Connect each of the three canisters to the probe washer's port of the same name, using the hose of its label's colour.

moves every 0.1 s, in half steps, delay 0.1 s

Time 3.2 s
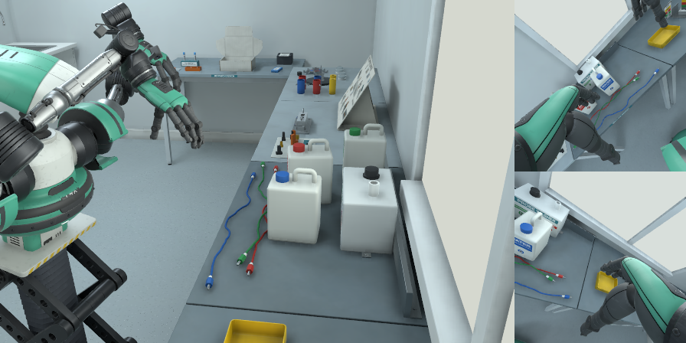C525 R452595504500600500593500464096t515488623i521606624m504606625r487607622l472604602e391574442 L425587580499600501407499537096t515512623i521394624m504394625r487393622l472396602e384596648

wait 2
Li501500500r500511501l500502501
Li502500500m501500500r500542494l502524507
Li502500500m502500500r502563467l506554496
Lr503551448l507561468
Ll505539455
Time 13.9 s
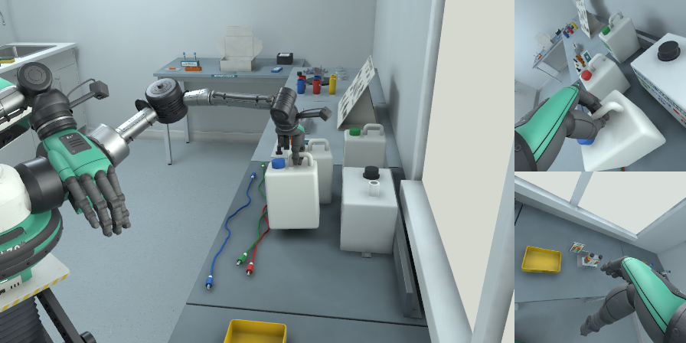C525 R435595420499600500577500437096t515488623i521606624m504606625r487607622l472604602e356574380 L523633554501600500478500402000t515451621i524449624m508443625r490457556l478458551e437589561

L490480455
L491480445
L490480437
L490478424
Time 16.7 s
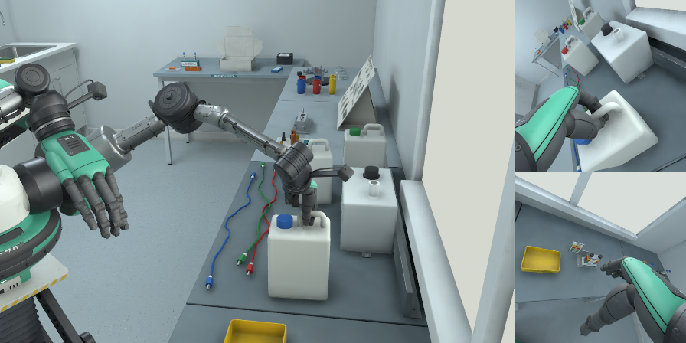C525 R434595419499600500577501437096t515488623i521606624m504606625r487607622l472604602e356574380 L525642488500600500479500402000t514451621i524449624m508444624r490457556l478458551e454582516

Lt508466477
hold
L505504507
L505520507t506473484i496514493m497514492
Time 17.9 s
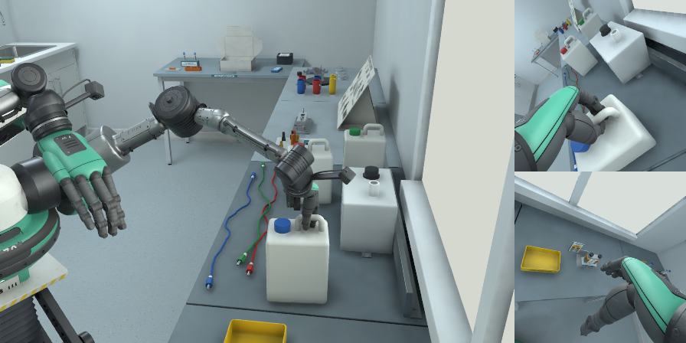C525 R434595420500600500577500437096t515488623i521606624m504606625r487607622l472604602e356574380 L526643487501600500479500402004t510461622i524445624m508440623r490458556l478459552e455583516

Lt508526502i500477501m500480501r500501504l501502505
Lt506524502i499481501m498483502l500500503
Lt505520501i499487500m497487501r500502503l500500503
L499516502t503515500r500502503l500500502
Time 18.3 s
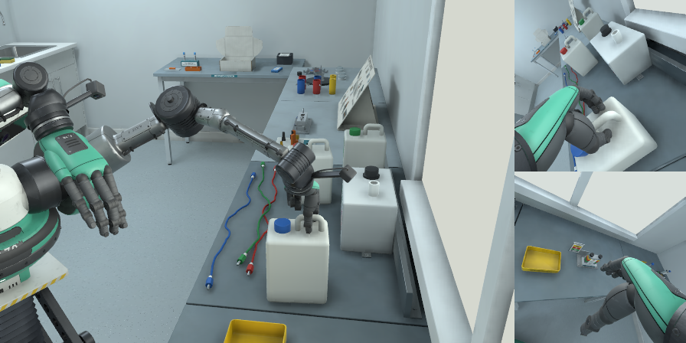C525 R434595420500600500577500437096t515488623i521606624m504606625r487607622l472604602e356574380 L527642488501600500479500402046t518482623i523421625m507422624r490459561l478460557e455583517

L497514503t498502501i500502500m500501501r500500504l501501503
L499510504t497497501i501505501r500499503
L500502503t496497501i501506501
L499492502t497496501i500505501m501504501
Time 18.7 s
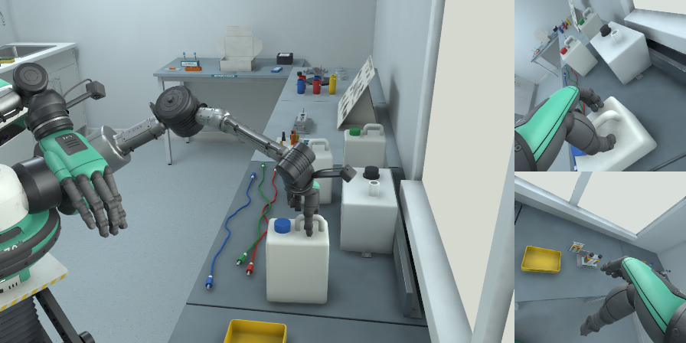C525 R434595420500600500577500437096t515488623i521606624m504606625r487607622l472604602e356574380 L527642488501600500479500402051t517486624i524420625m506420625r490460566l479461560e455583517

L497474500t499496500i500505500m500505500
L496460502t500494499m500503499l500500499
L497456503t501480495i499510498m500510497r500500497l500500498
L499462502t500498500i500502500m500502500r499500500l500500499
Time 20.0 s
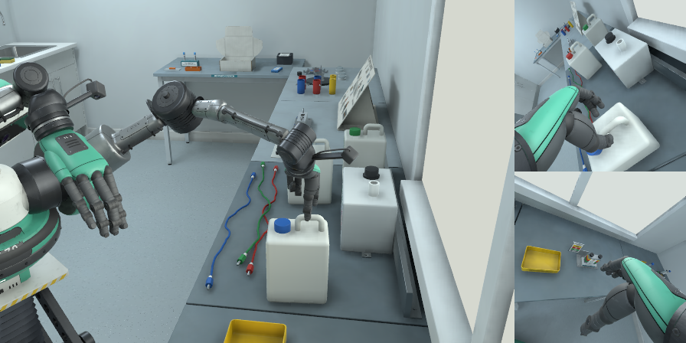C525 R434595420500600500577500437096t515488623i521606624m504606625r487607622l472604602e356574380 L526632488500600500479500402055t514498626i520406627m505450602r490460566l478461560e453580516

Lt501519497i495484497m501512465
Lm501503485
Li498498499m500502493
Lm500500496
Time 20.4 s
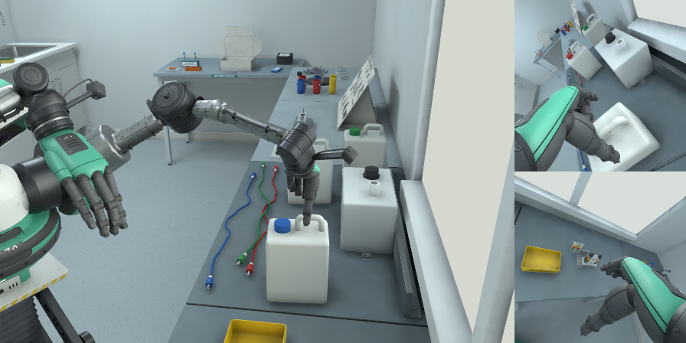C525 R434595420500600500577500437096t515488623i521606624m504606625r487607622l472604602e356574380 L526632488500600500479500402071t515512623i515396624m506457577r490460566l478461560e453580516

L499498502500502500500t500492502i500502501
L493494505500510497500t500487502i500505501
L487490510497520495500t500485500i500510501
L479486516496530492500t500488496i500513499
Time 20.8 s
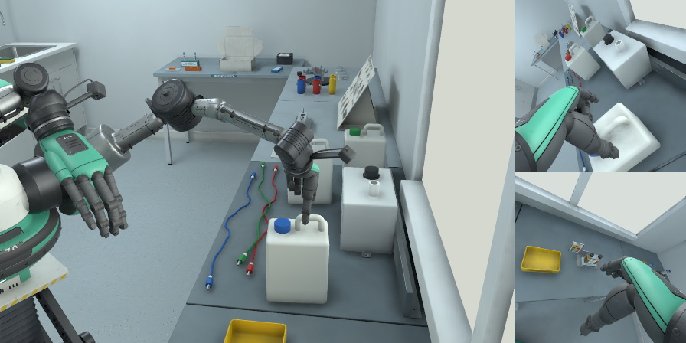C525 R434595420499600500577501437096t515488623i521606624m504606625r487607622l472604602e356574380 L525632489502600499472500404056t515500625i515403626m506456574r490460566l478461560e452579521

L472484521496536492500t500491490i500511494
L468484523495536493500t501489483i500510487
L465486523494536492500t500491486i500511484
L464488525494536492500t500489491i501510488
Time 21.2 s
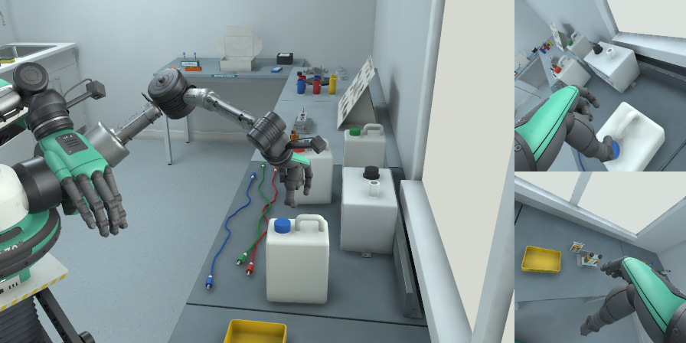C525 R434595420499600500577500437096t515488623i521606624m504606625r487607622l472604602e356574380 L519628494507600494448499414033t517486609i515419613m506456574r490460566l478461560e446578539

L464488528494538492500t500491497i501510494
L464490528494538495500t500497499i500502499r500500499l500500499
L464494528494536495500t501489497i502510496m500500497r500500497l501500498
L468498526493532496500t500499500i500503500m500501500r499500500l501500500
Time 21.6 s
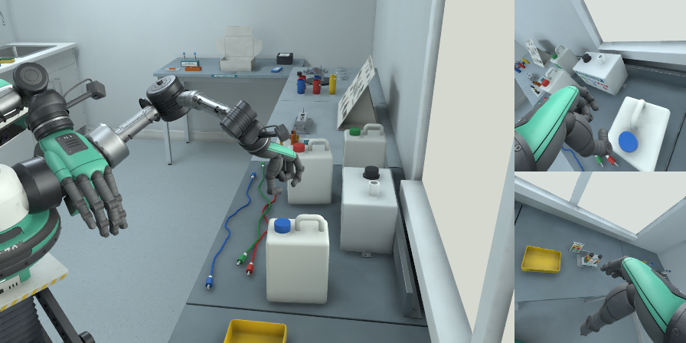C525 R434595420500600500577500437096t515488623i521606624m504606625r487607622l472604602e356574380 L512626499510599487427498431020t516477606i517428607m506456574r490460565l479461559e440590558

L470502524493532496500m500500501r500500501e503650549
L472504518495532496500i500501501l500500501e522692511
L473508514494530498500t501501500i500499500e526696475
L473508520493526499500i500499500e506648471
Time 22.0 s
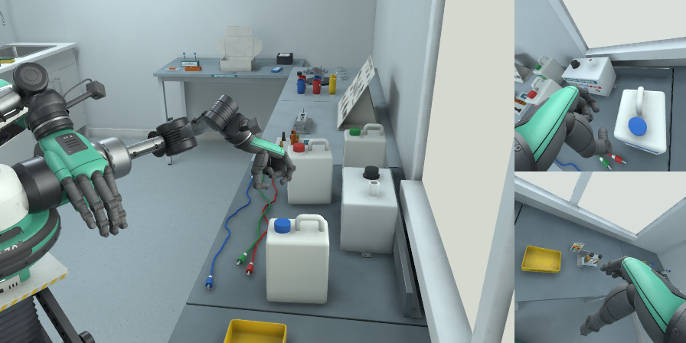C525 R434595420500600500577500437096t515488623i521606624m504606625r487607622l472604602e355574380 L506626503509597479413498450018t517477606i517432607m506456574r490460566l479461560e443625562

L471514525493528499500t500499500e486610483
L467510530494532498500e470582496
L466516532493534499500e463570501
L467514530490536500500e459558505
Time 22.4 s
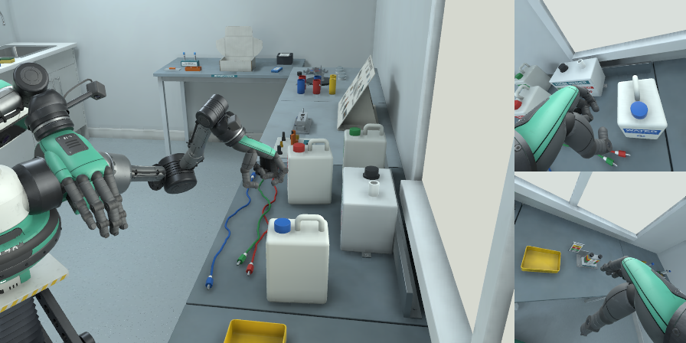C525 R434595420500600500577500437096t515488623i521606624m504606625r487607622l472604602e356574380 L500629508505596472404497471018t517476606i517430607m506456575r490460566l479461560e438645559

L469514529490536500500e460548508
L469514529492536501500e460540508
L468514526492536501500e462532508
L468512526492536501500e464524509
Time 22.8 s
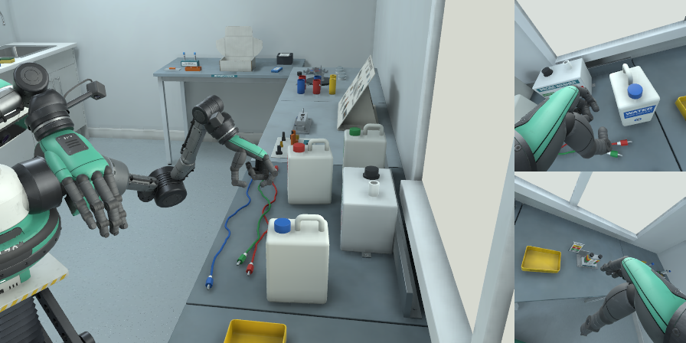C525 R434595420500600500577500437096t515488623i521606624m504606625r487607622l472604602e356574380 L493632513497594465400496498018t517476606i517430607m506456575r490460566l479461560e430654561

L468512526490538502500e467520512
L468510526490538502500e469512513
L472510524491536505500e473506514
L476508519492536504500e479496516
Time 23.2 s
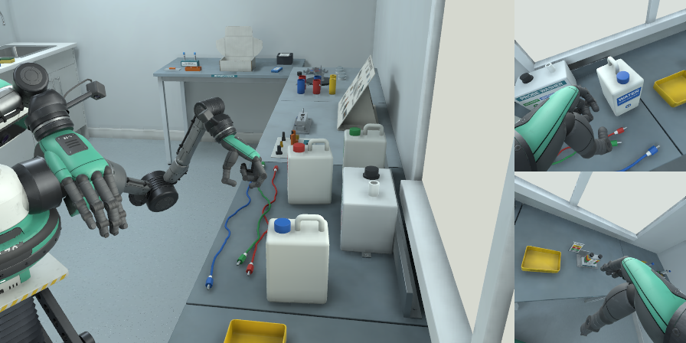C525 R434595420500600500577500437096t515488623i521606624m504606625r487607622l472604602e356574380 L486634518486591461403496524018t517476606i517430607m506456575r490460566l479461560e423657564

L483508514492532504500e482490519
L488506511495524503500e485486518
L493502505497514503500e491488514
L497500500499506502500
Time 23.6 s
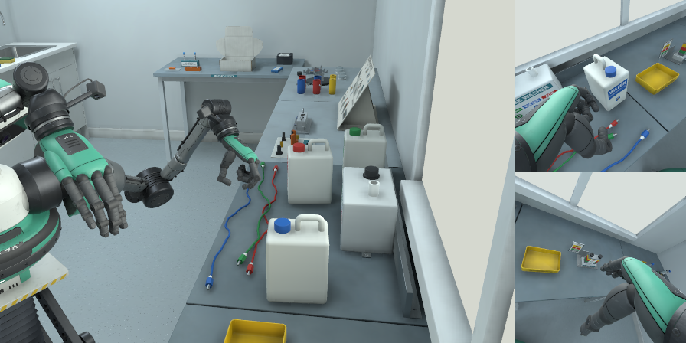C525 R434595420500600500577500437096t515488623i521606624m504606625r487607622l472604602e356574380 L483635520477589461409495542018t517476606i517430607m506456575r490460566l479461560e420655567

hold
L500498500
L500500500
R501510498e505514497 L500510500e506516492
R503526497e513536490 L501526498502500501500e514538480
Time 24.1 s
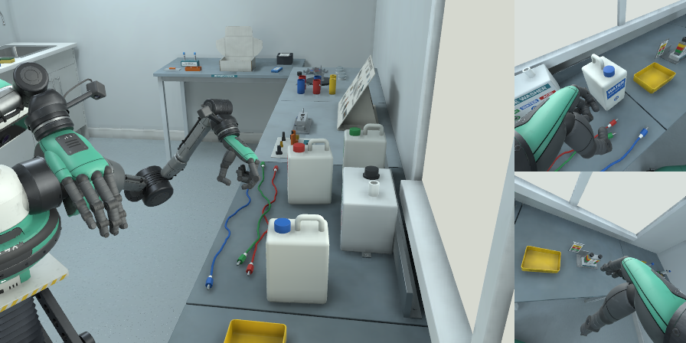C525 R434595420500600500577500437096t515488623i521606624m504606625r487607622l472604602e356575380 L483636520477589461409495542018t517476606i517430607m506456575r490460566l479461560e420656567

R504546495502500501500e520554485 L503544497e519558474
R505556497e520560485 L504554495e516566474
R503558497e520562485 L501556498e513568477
R500548500e520558488 L500548500e515562479
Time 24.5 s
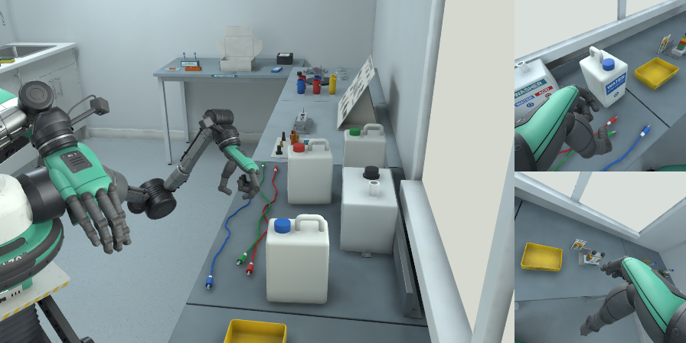C525 R435607419499600501577501437096t515488623i521606624m504606625r487607622l472604602e360587376 L484647520476589461410494542018t517476606i517430607m506456575r490460566l479461560e423669561

R497540503e518552491 L499540502e517556483
R497538503e518550491 L499538502e520554483
R496532502e518548494 L497534500e521552484
R496520502e517540498 L497520500e523542488
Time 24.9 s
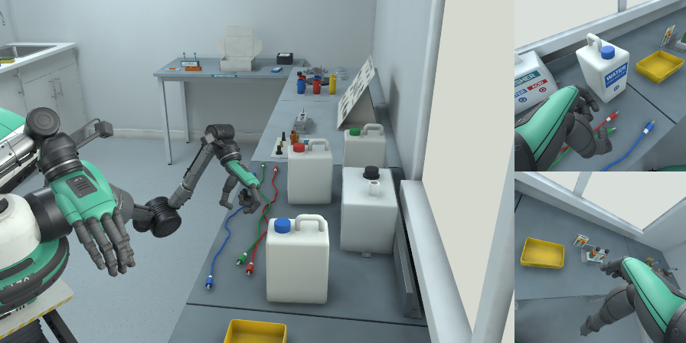C525 R435614419499600501577501437096t515488623i521606624m504606625r487607622l472604602e364598374 L483655520476589461409494542018t517476606i517430607m506456575r490460566l479461560e427681558

R495504503e509520502 L497504503498500499500e514520496
R496494505498500499500 L497496503
R496494505
hold
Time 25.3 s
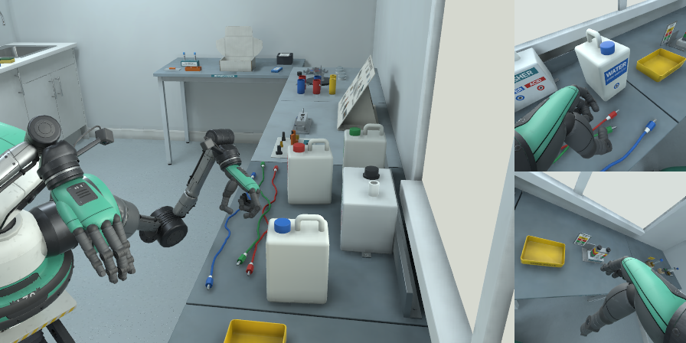C525 R434615420500600500577500437096t515488623i521606624m504606625r487607622l472604602e365600375 L483656520477589461409495542018t517476606i517430607m506456575r490460566l479461560e429683557

hold
L500518500e482506506
L498536506e461512512
L494552511500498500500e443514518
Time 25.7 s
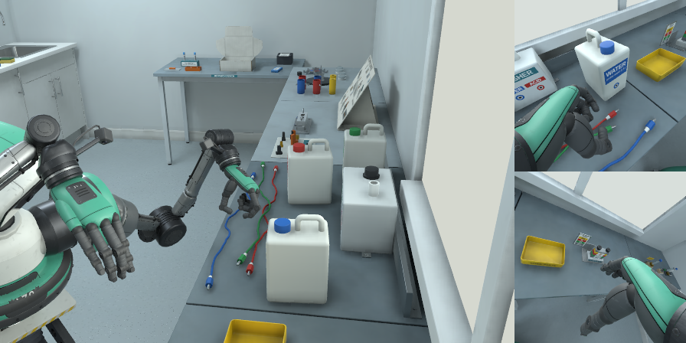C525 R434616420500600500577500437096t515488623i521606624m504606625r487607622l472604602e365600375 L483658520477589461409495542018t517476606i517430607m506456575r490460566l479461560e425684558

L494564511e431514521
L498574506e425510521
L503576500502498501500e429504519
L505570494e448504509
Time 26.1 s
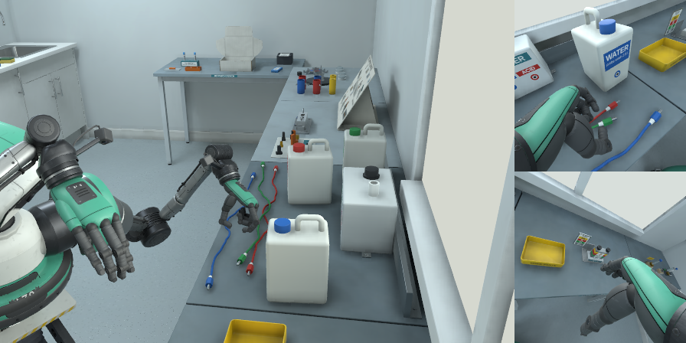C525 R434616420500600500577500437096t515488623i521606624m504606625r487607622l472604602e365600375 L482672522477589460409495541018t517476606i517430607m506456575r490460566l479461560e411686563

L507558488
L507542485
L506530487501498498500
L504516493
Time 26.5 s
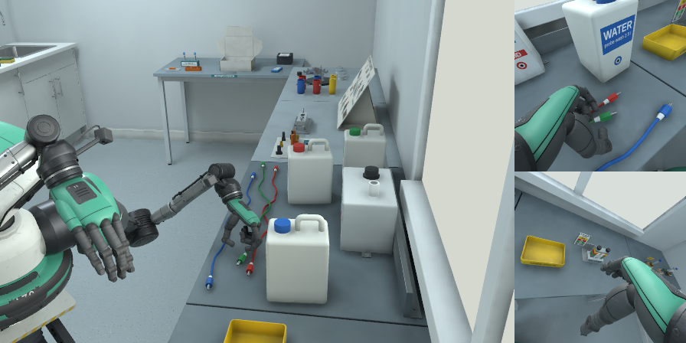C525 R434616420500600500577500437096t515488623i521606624m504606625r487607622l472604602e365600375 L484683519477589461409494541018t517476606i517430607m506456575r490460566l479461560e406688562

hold
hold
hold
L507508511
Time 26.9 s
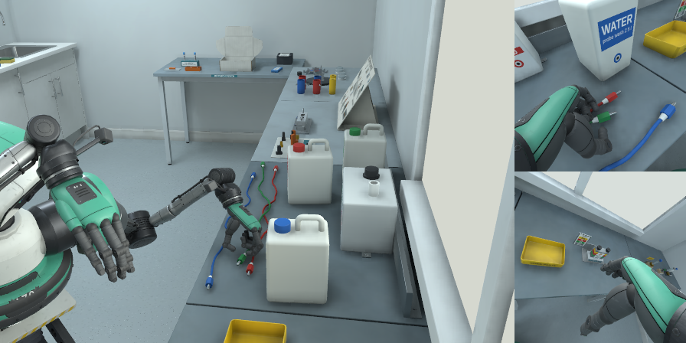C525 R434616420500600500577500437096t515488623i521606624m504606625r487607622l472604602e365600375 L484684519477589461408494540018t517476606i517430607m506456575r490460566l479461560e406689562

L516514521
L522504526497500500500
L523492522
L515502513
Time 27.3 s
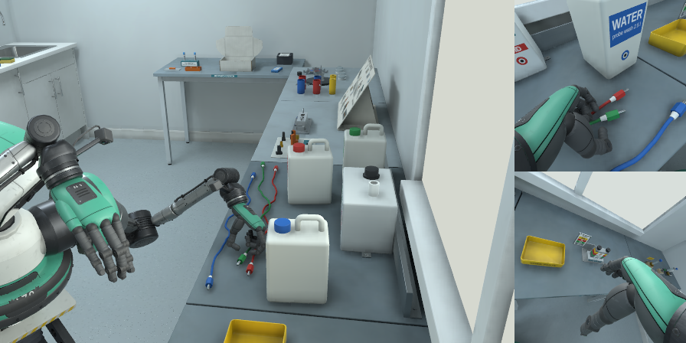C525 R434616420500600500577500437096t515488623i521606624m504606625r487607622l472604602e365600375 L489685524477589460408495540018t517476606i517430607m506456575r490460566l479461560e408688562

L506518505501502498500
L499524502
L499518502
L499512502
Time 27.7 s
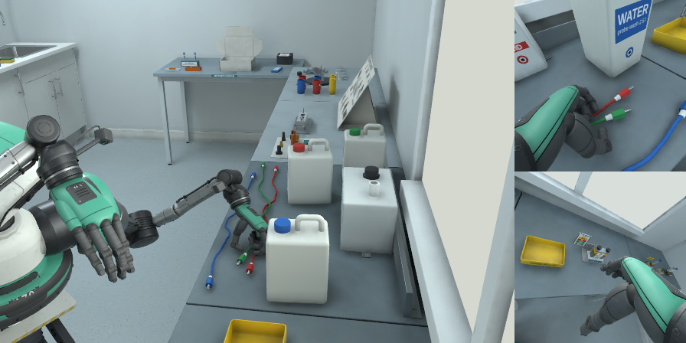C525 R434616420500600500577500437096t515488623i521606624m504606625r487607622l472604602e365600375 L489688524478589460409496541018t517476606i518430606m506456575r490460566l479461560e407688562

L497512497i499499502
L493510486i499499503
L486510473
L481510463500500503500i499498504
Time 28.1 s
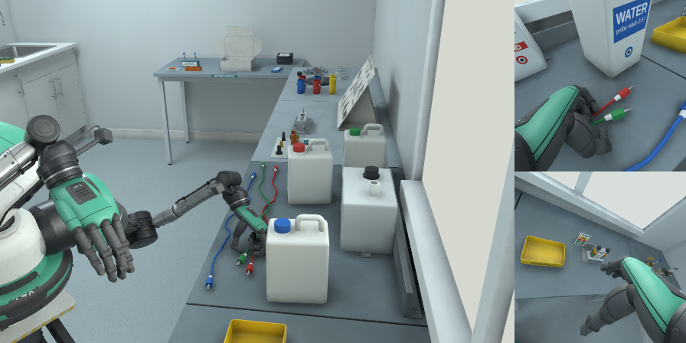C525 R434616420500600500577500437096t515488623i521606624m504606625r487607622l472604602e365600375 L488688522479589460409496540017t517476606i518432605m506456575r490460566l479461560e406689561

L481512461i498496505
L486512473
Li498494506
Li498493506
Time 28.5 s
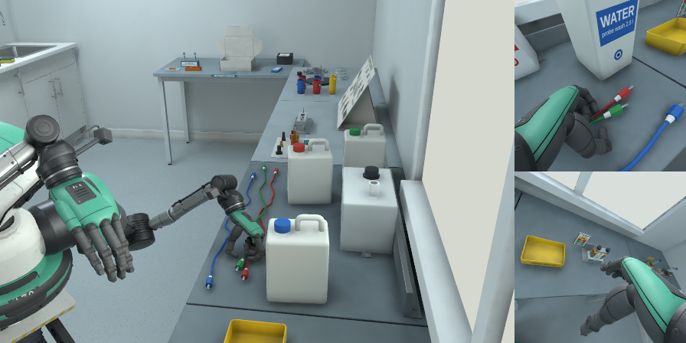C525 R434616420500600500577500437096t515488623i521606624m504606625r487607622l472604602e365600375 L486688517479589460408496540016t517476606i518433605m506456575r490460566l479461560e405690560

Li498492507
R501500498
L497514495i497491507
L497518495i497490507
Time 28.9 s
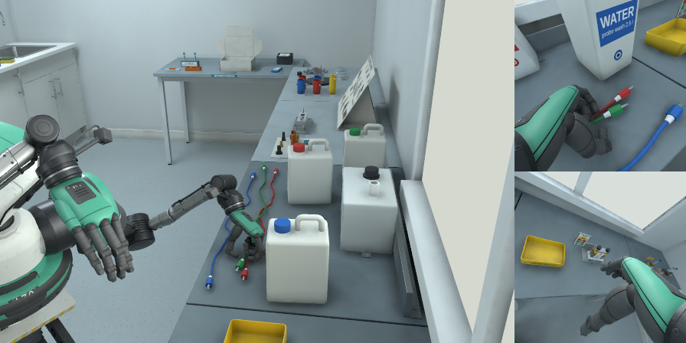C525 R434616420500600500577500437096t515488623i521606624m504606625r487607622l472604602e365600374 L486688517479589460408497540017t517476606i518433606m506456575r490460566l479461560e405690560

L501500498500500500500i497489507
Li497488507
Li497488506
hold
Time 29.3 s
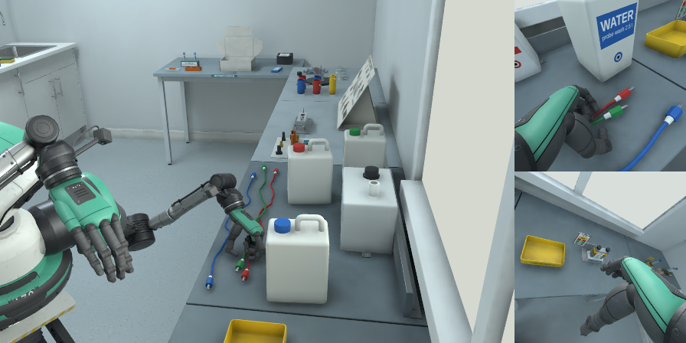C525 R434615420500600500577500437096t515488623i521606624m504606625r487607622l472604602e365600374 L486687517480589459408498540018t517476606i517430609m506456575r490460566l479461560e405690560

hold
L501510498
Lt500498500i499499502
Lt501495500i501505500
Li501506499
Li501506499
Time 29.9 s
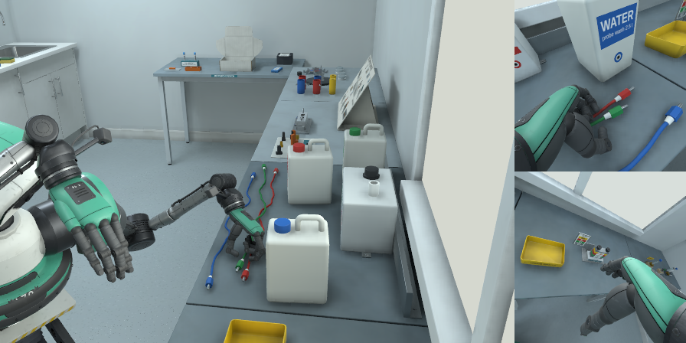C525 R434616420500600500577500437096t515488623i521606624m504606625r487607622l472604602e365600374 L487687517480589459408498540014t517473606i517433608m506456575r490460566l479461560e405690560

Lt500498500i500499500
Li499498500
Lt500498500
Lt500497500
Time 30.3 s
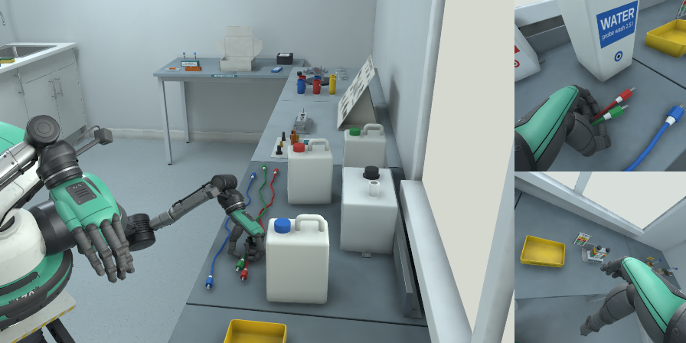C525 R434616420500600500577500437096t515488623i521606624m504606625r487607622l472604602e365600374 L486688517480589459408497540010t517470606i518435607m506456575r490460566l479461560e405690560

Lt500496500
hold
hold
Lt500499500
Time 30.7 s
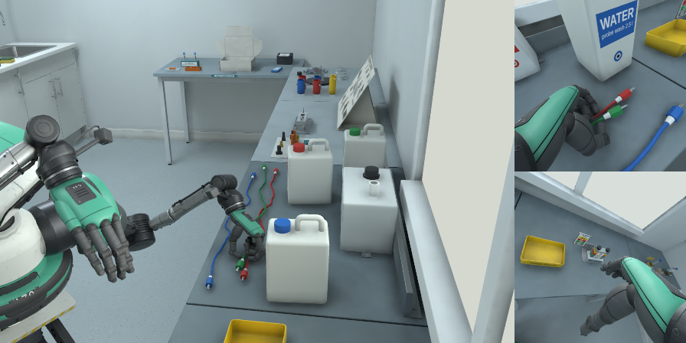C525 R434616420500600500577500437096t515488623i521606624m504606625r487607622l472604602e365600374 L486688517479589460408497540006t517466606i518435606m506456575r490460566l479461560e405690560

Lt500499500
Lt500499500
Lt500498500
Lt501498498i501503500m500500499r500500499l500500499
Lt500502500i500500502r499500500l501500500
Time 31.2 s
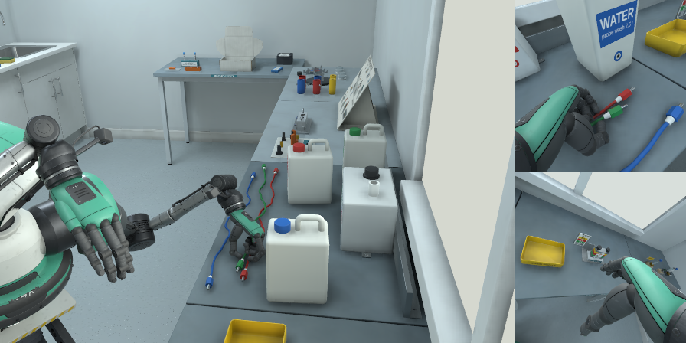C525 R434616420500600500577500437096t515488623i521606624m504606625r487607622l472604602e365600374 L486688517479589460408497540004t517465607i518435606m506456575r490460566l479461560e405690560

Lt500499500i500503501l501500500
Li500503502l500500501
Li500504501m500500501
Li500504501
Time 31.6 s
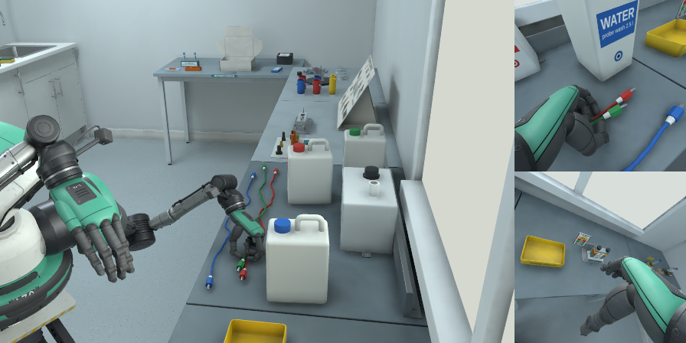C525 R434616420500600500577500437096t515488623i521606624m504606625r487607622l472604602e365600374 L487688517480589459408497540002t518464606i518438607m506456574r490460566l479461560e405690560

Lt500499500i500504501r501500500
Lt500504500i500504501
Lt500504500i500504501
Li500504501
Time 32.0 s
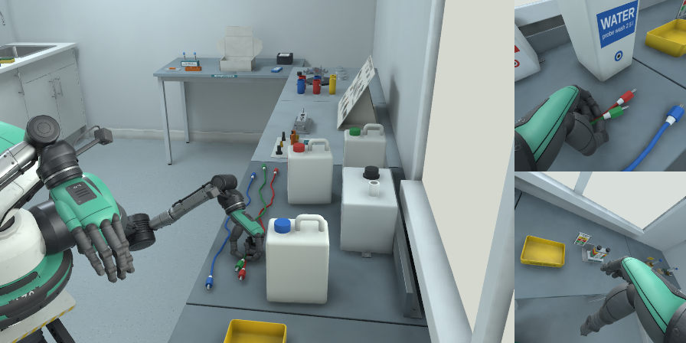C525 R434616420500600500577500437096t515488623i521606624m504606625r487607622l472604602e365600374 L487688517479589459408497540001t518465606i519442607m506456574r490460566l479461560e405690560

Li500504501l500500499
Li501504501
Li501504500
Li500504500
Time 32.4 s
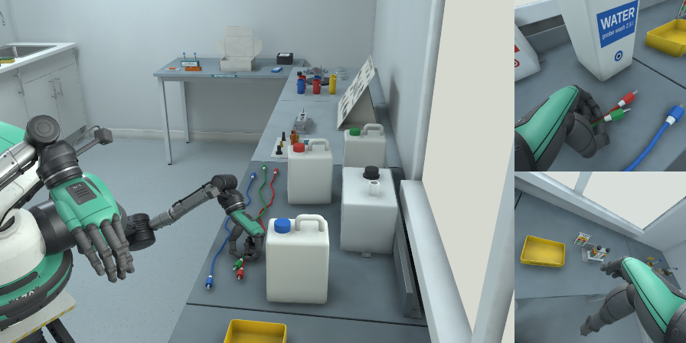C525 R434616420500600500577500437096t515488623i521606624m504606625r487607622l472604602e365600374 L487688517479589460408497540001t518467606i519447608m506456574r490460566l478461559e405690560

Li500504500
Lt501492497i501506497m500500499r500500499
Lt502482491i503514490m500500497r500500497l501499498
Lt500498499i500502499m500501500r499500500l501500500
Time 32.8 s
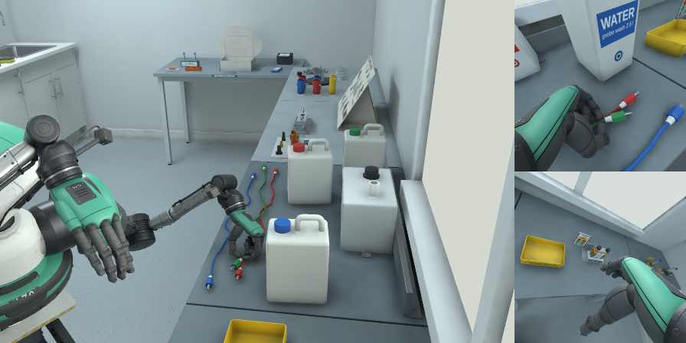C525 R434616420500600500577500437096t515488623i521606624m504606625r487607622l472604602e365600374 L487688517479589460408497540000t518465605i520449607m506456573r491460565l479461559e405690560

Lt501489495i502511493m500500499r500500499l500500499
Lt502480488i504519486m500500497r500499498l500500498
Lt503475484i505522481m500500497r500500497
Li506523480m500500497r500500497l501499497
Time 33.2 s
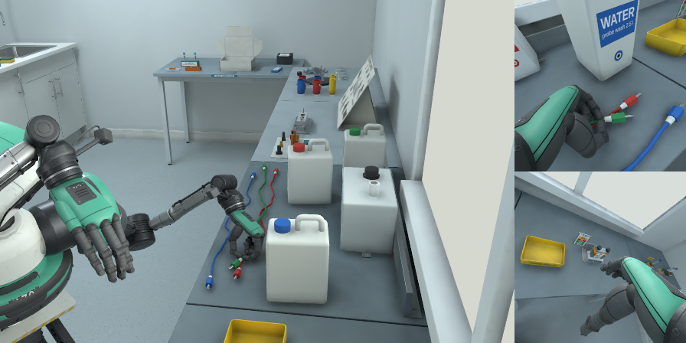C525 R434616420500600500577500437096t515488623i521606624m504606625r487607622l472604602e365600374 L487688517479589460408497540000t518464606i519449607m506456571r490459563l479461557e405690560

Lm500500497r500500497
Lt504475483m500500497l501499498
L498498499m500500497r500500497l500500498
L498494499m500500497l500500498
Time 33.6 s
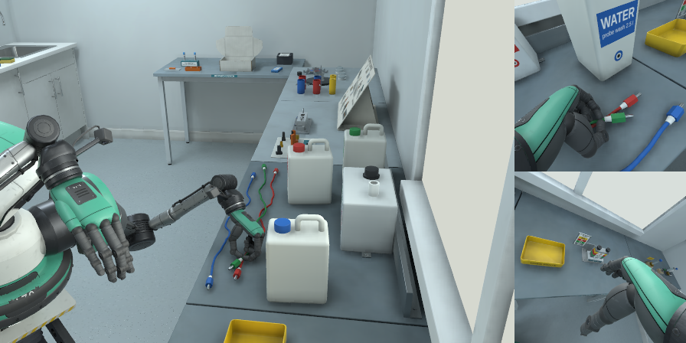C525 R434616420500600500577500437096t515488623i521606624m504606625r487607622l472604602e365600374 L486688517479589460408497540000t518464606i519449608m506456568r490459560l479460554e405690560

L500484500i506524479m500500497r500499497l500500498
L499472502m500500497l500499498
L499460502m500499498
L498458499t504474481i506524478r499499499
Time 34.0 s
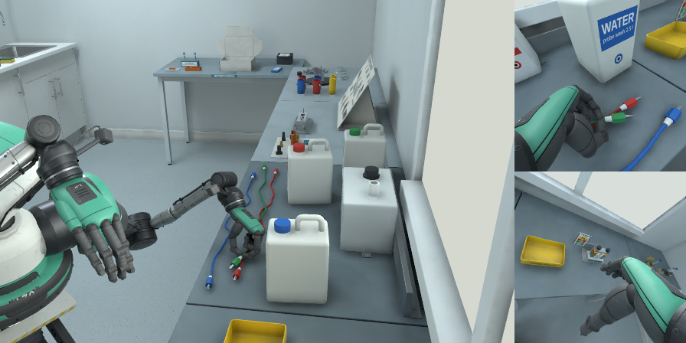C525 R434616420500600500577500437096t515488623i521606624m504606625r487607622l472604602e365600374 L486683517479589460408497540000t518464606i519449608m507456564r491459557l479459552e408689561

L498464499m500499499l500499499
L500472500r499499499
L500484500r500499499
hold
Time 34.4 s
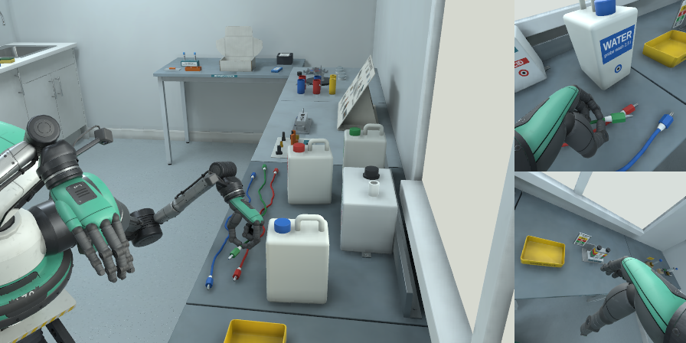C525 R434616420500600500577500437096t515488623i521606624m504606625r487607622l472604602e365600374 L486677517479589460408497540000t518464606i519449608m507455563r490458556l478458551e411687562

hold
hold
hold
hold
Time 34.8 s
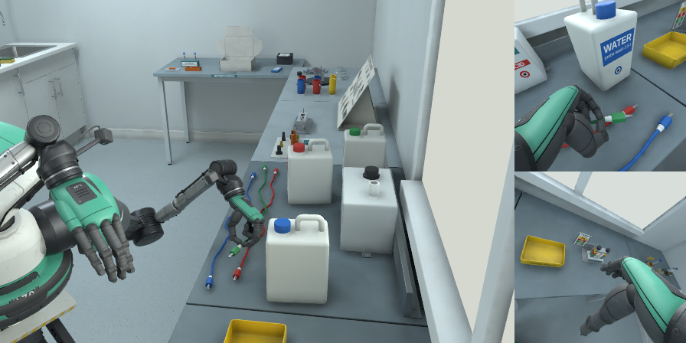C525 R434616420500600500577500437096t515488623i521606624m504606625r487607622l472604602e365600374 L486677517479589460408497540000t518464606i519449608m507455563r490457556l478458551e411687562

hold
hold
R491500485e480494489 L495480488500502500500t503476483i505522480m500500501r500500501l500500501
R480500468e460488480 L488460474500506500500t501488492i502509491m500499503r500501502
